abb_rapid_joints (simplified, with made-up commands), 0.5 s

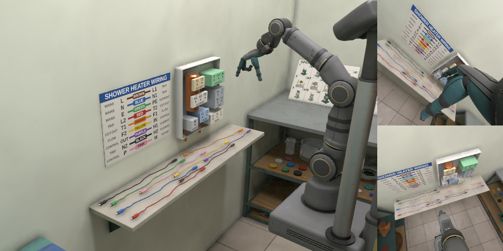R joints 4 -12 0 74 3 81 -4, 402 -6 479, 0 0 -100, 100 0 0, 61, tips 13 -11 103, 13 89 104, 5 37 62. Torso joints 507. Base. Camera -317 1233 835, 59 -72 -37, -77 -63 1
MoveAbsJ [4.3,-11.7,-0.4,73.7,2.8,81.0,-4.3], v10, fine, tool0;
g_MoveTo 60.8;
Set_thumb [12.7,-10.6,103.2];
Set_index [13.2,88.8,103.9];
Set_middle [5.3,36.7,62.4];
Set_torso [506.8];
Set_base [0.0,0.0,0.0];

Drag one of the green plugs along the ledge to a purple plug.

MoveAbsJ [4.3,-11.9,-0.4,73.8,2.7,81.1,-4.2], v300, fine, tool0;
g_MoveTo 60.6;
Set_thumb [12.6,-10.3,103.3];
Set_index [13.8,89.0,104.3];
Set_middle [5.4,36.9,62.8];
Set_base [88.1,-102.1,0.0];
